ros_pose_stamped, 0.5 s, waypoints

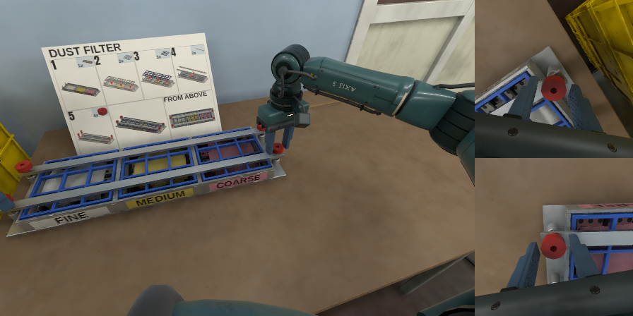R 513 -257 77, 0 0 -100, -18 98 0, 40. L 525 353 77, 0 0 -100, 75 67 0, 42. Base. Head -17 43. Camera 109 -24 458, 70 -22 -68, -29 -96 0
right_pose: {position: {x: 0.5126, y: -0.2571, z: 0.0769}, orientation: {x: -0.092, y: 0.996, z: 0.002, w: 0.000}}
right_gripper: {position: 0.0405}
left_pose: {position: {x: 0.5246, y: 0.3527, z: 0.0772}, orientation: {x: 0.409, y: 0.913, z: -0.002, w: 0.002}}
left_gripper: {position: 0.0419}
base: {forward: 0.0000, left: 0.0000, turn_left: 0.000}
head: {pan: -0.299, tilt: 0.749}

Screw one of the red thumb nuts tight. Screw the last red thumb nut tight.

right_pose: {position: {x: 0.5125, y: -0.2572, z: 0.0767}, orientation: {x: -0.092, y: 0.996, z: 0.002, w: 0.000}}
right_gripper: {position: 0.0179}
left_pose: {position: {x: 0.5245, y: 0.3526, z: 0.0771}, orientation: {x: 0.408, y: 0.913, z: -0.002, w: 0.002}}
left_gripper: {position: 0.0179}
base: {forward: 0.0000, left: -0.0002, turn_left: 0.000}
